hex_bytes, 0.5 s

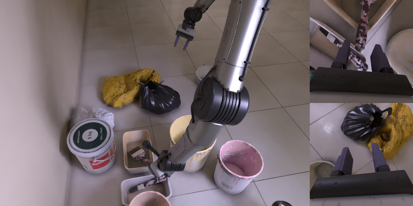R 133 623 1038, -36 80 -47, -93 -28 24, 42. L 8 826 442, -29 89 35, 78 0 63, 46. Base. Camera 953, 0 71 70, 100 0 0

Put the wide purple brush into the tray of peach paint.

8008008008008008008CE9B48053E77FD8067F81F2800800800
